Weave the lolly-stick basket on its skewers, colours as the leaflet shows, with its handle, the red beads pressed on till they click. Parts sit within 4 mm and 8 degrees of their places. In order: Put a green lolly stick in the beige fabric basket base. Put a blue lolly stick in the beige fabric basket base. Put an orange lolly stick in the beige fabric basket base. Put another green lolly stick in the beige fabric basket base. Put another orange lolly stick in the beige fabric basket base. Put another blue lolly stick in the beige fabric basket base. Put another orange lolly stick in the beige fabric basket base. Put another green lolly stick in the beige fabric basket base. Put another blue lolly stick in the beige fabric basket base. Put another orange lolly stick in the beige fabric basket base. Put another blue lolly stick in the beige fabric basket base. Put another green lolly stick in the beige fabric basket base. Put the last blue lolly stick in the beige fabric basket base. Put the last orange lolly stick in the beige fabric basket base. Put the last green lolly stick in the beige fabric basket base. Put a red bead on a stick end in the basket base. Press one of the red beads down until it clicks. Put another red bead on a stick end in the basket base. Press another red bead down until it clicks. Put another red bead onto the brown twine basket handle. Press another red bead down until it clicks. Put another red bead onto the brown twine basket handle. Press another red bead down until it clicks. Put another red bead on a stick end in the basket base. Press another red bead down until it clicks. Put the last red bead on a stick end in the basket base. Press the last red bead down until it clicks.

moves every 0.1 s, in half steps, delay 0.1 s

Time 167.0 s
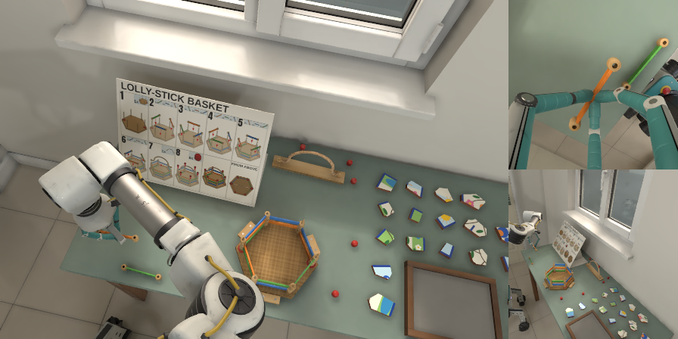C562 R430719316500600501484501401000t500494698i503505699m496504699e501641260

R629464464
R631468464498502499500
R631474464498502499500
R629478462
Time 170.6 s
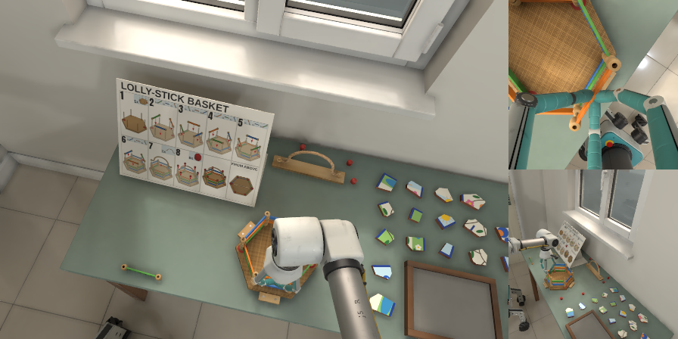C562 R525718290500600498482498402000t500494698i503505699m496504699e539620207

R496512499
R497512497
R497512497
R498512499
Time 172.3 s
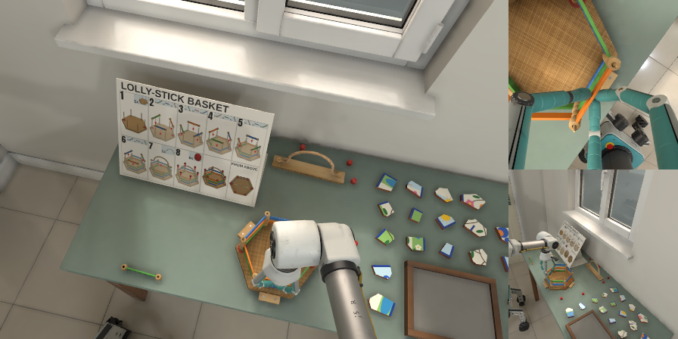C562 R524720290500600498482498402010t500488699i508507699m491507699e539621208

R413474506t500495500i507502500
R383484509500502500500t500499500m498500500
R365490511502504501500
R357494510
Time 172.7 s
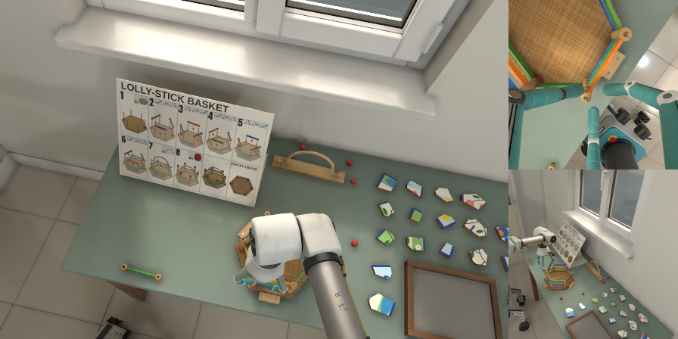C562 R511716292500600498481498402027t500480699i517510699m483510699e537623212

R353498511502504501500
R351500510
R353504511500504500500e466536569
R353506511500504500500
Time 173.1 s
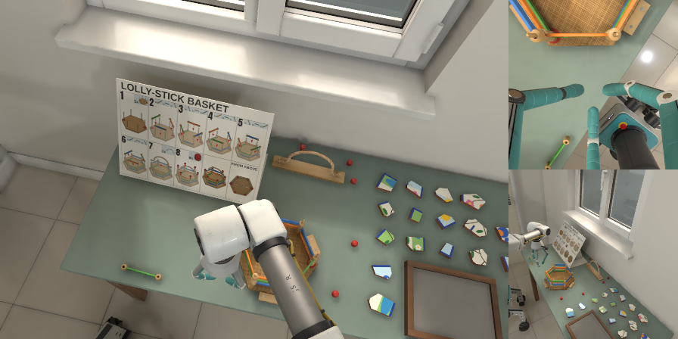C562 R487716294500600499479499402027t500480699i517510699m483510699e533629222

R353510511503504499500
R354516512
R354522512502504501500
R359534511
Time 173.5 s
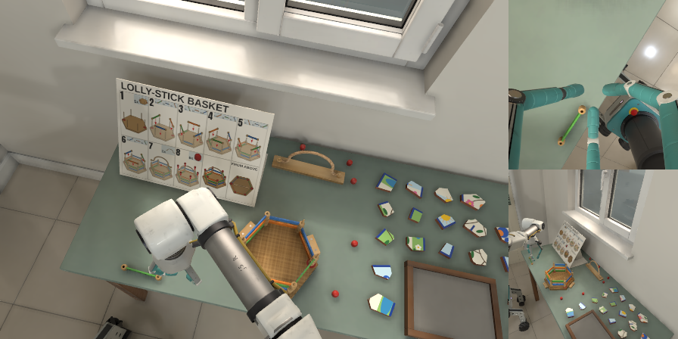C562 R464719296500600500477500403027t500480699i517510699m483510699e524637235

R365546511502504501500
R387558508
R414562505
R447558501
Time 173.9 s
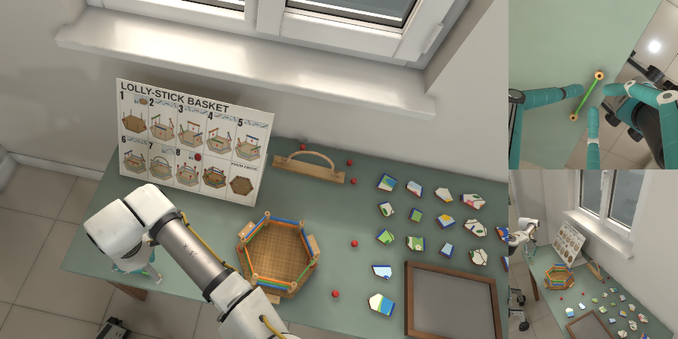C562 R444727298500600500475500403027t500480699i517510699m483510699e512646244

R472548501
R487532500
hold
hold
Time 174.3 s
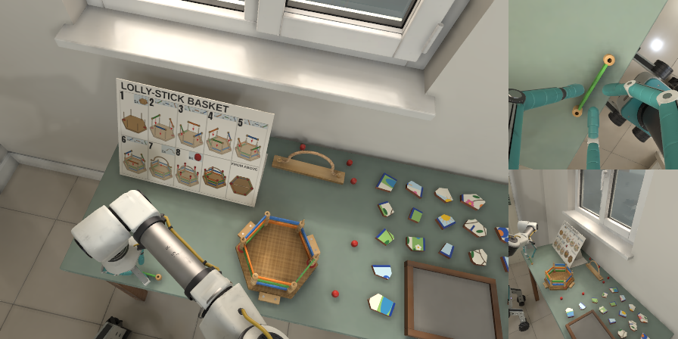C562 R439734298500600500475500403027t500480699i517510699m483510699e509649244

hold
hold
R499514497t500502500i499499500m502499500
R501530498499502497500t500504500i497498500m504498500
R499536497t500504500m504498500
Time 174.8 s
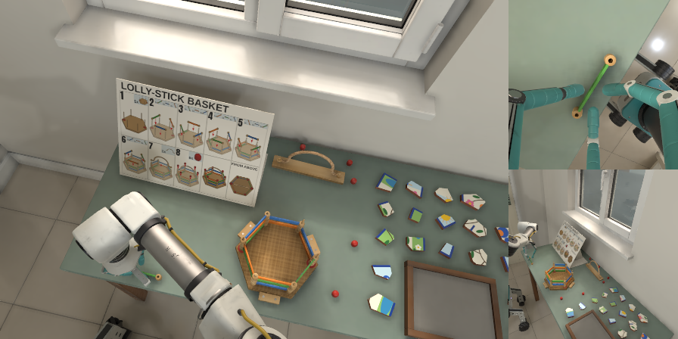C562 R439736298500600501475501403025t500481699i517510699m484509699e508650244

R498532499t500504500i497498500m504497500
R496520499500500500500t500504500i497498500m504497500
R498512499t500504500i497498500m504498500
R498506499t500504500i497498500m504498500
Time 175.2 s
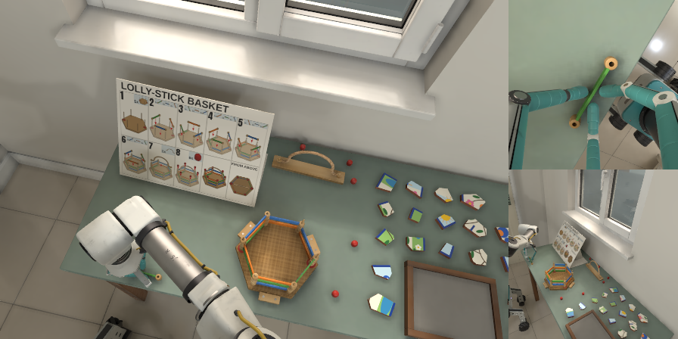C562 R439741298501600500474500403014t500487699i512507699m489506699e507651244

Rt500504500i497498500m504498500
R498502499t500504500i497498500m504497500
Rt500499500i497498500m500499500
Ri497498501m499500500
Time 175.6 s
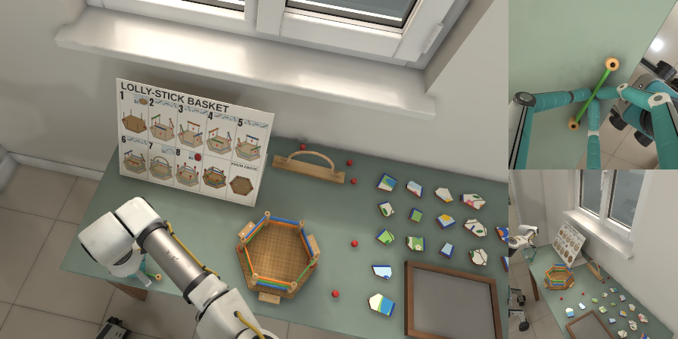C562 R439742298500600500474500403006t500490700i509505699m493505700e507651244

R498496499i496498501
R498480499i496497500
R500462500t500501500i498498499m502499499
R510436501500504500500t500513495i485491492m517490492
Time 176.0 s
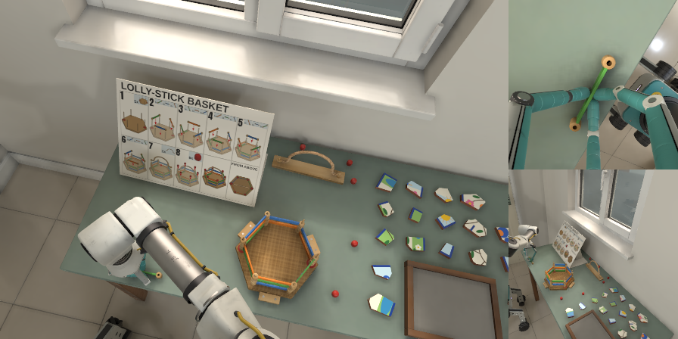C562 R439739298500600500474500403005t500488700i505503700m492505700e508651244

R524418504500508500500t500525489i471483483m530482483
R550406509500518500500t500532485i463478476m537478477
R576404513500526500500t500530486
R600414515498532499500
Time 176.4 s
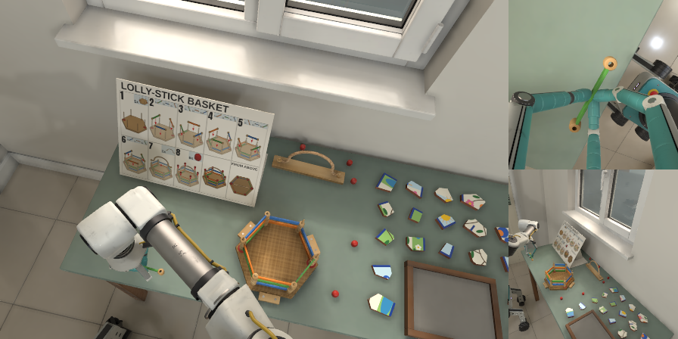C562 R446726299500600500467500406000t500492698i503503698m497503698e514645242

R616424518498536499500
R624438521497538501500
R630448523499538502500
R634458522500538500500
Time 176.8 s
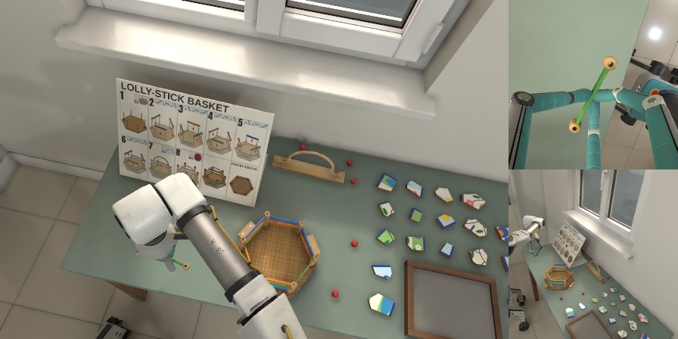C562 R466715303499600499448499414000t500492698i503503698m497503698e523637235

R636464523500538500500
R638472524500538500500
R638476524500538500500
R638480524500538500500
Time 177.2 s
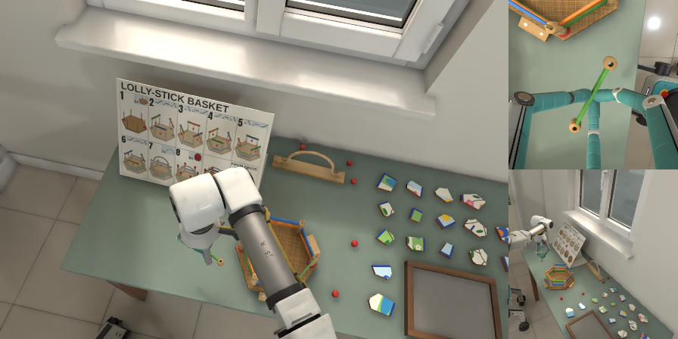C562 R488711307499600499431499427000t500492698i503503698m497503698e530632228

R640482524501540498500
R640486524499540497500
R640488524498538499500
R640490522500538500500
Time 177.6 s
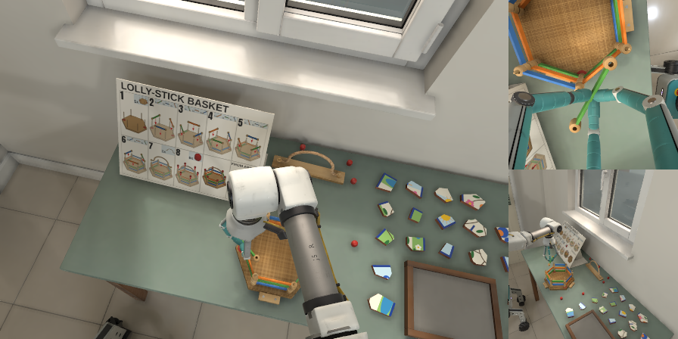C562 R511709311499600499417498444000t500492698i503503698m497503698e532628225

R640492522500538500500
R638494522501536498500
R634496522501532498500
R619500522501524498500
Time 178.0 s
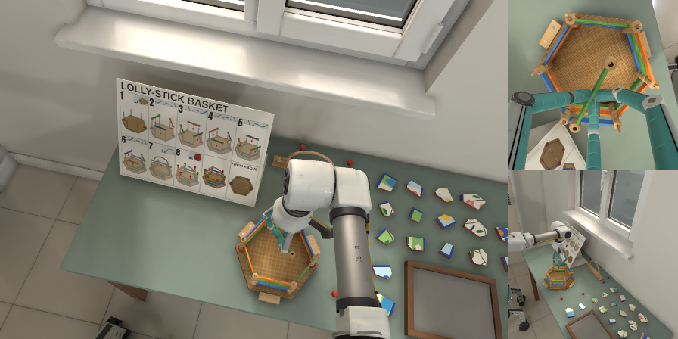C562 R534708315498600499408497462000t500492698i503503698m497503698e533625227

R600506517501516498500
R570510511
R540514505
R519512500
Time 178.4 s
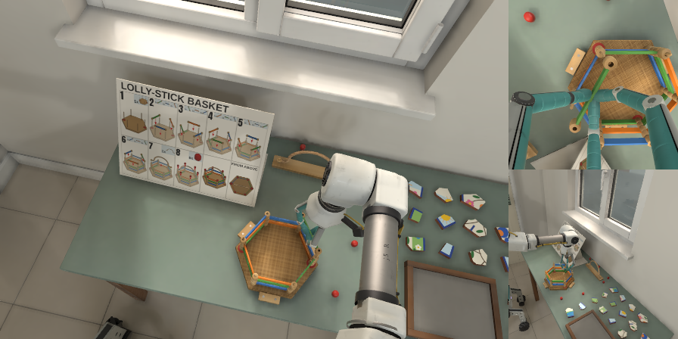C562 R548710317498600499405497468000t500492698i503503698m497503698e532625231

hold
hold
hold
hold
R496498499
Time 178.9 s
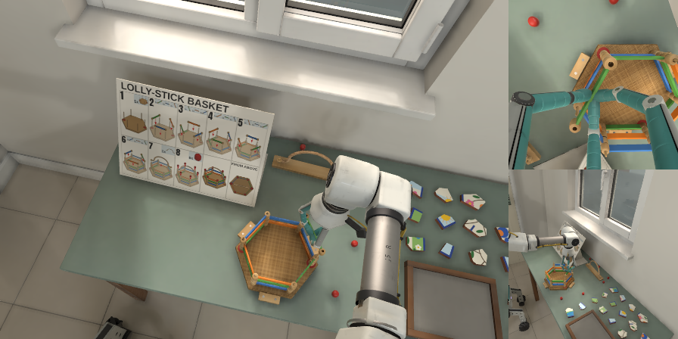C562 R549711317498600499405498468000t500492698i503503698m497503698e532625231

R494500500500504500500
R494504500500508500500
R494508500500508500500
R496510499
R496510499
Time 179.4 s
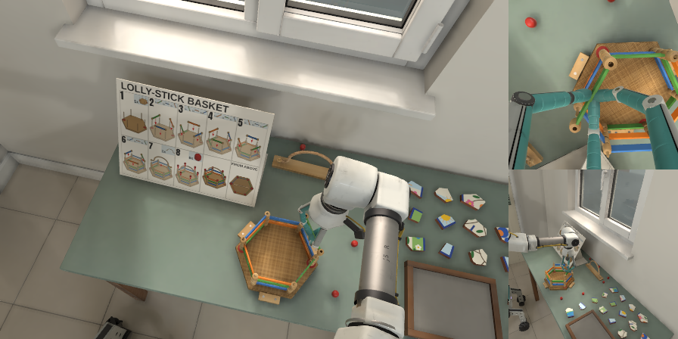C562 R548713317498600499404498472000t500492698i503503698m497503698e531626231

R496510499
R496512499
R496512499
R498512499
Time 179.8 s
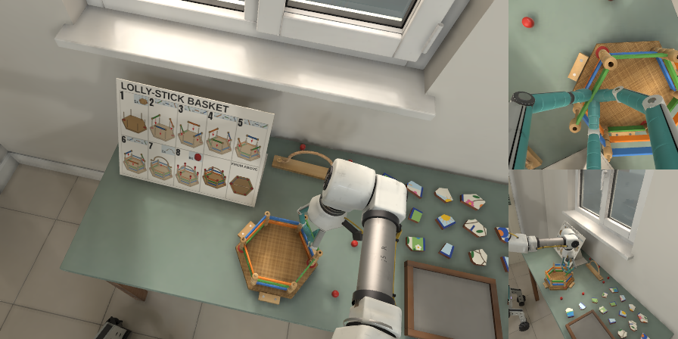C562 R548715317498600499404498472000t500492698i503503698m497503698e531626231

R498512499
R498512499
R496512499
R496510499
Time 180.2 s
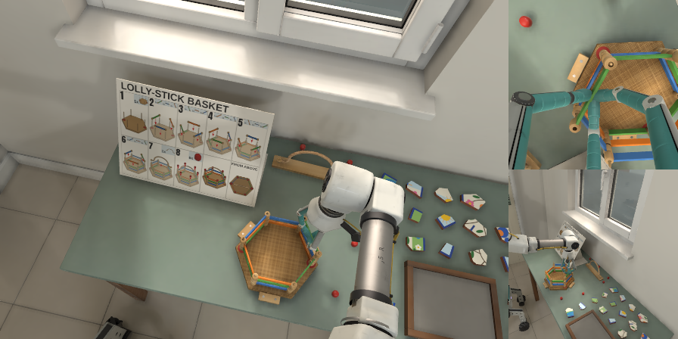C562 R548717317498600499404498472000t500492698i503503698m497503698e530627232

R496510499
R496512499
R496512499
R496512499
